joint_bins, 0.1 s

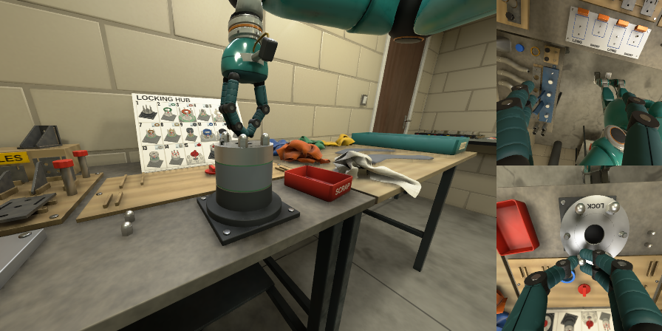R joints 98 84 -61 115 104 -96 -25, 436 -273 1002, 0 0 -100, 16 99 0, 1, tips 0 -9 146, 12 9 146, -12 8 146. L joints 27 135 19 85 -44 114 -72, 339 403 1263, 0 0 -100, 0 -100 0, 126, tips 0 75 145, 12 -74 147, -12 -74 147. Torso joints 433. Base. Head -40 15. Camera 175 -60 1018, 74 -62 -26, -64 -77 0

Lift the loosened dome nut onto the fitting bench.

127 127 125 127 127 130 82 0 128 128 128 128 128 128 128 128 128 125 128 128 130 128 126 128 255 128 128 128 128 128 128 128 128 128 130 128 128 128 128 128
